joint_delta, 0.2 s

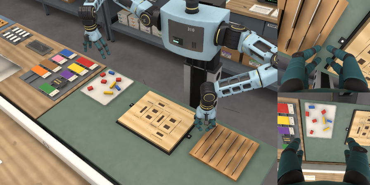R joints 3 114 10 113 -63 92 115, 379 -377 295, 0 0 -100, 0 100 0, 112, tips 19 -66 131, 19 66 131, -19 66 131, -19 -66 131. L joints 104 67 -124 126 -98 68 -5, 374 244 64, 1 -3 -100, 44 -90 3, 12, tips 19 14 131, 19 -14 131, -19 -14 131, -19 14 131. Torso joints 770. Base. Camera 1202 594 1124, -55 -48 -68, -58 81 -10

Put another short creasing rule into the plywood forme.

R500501501500500500500500 L517632481529474538286501t500500500i500499500m500499500r500501500
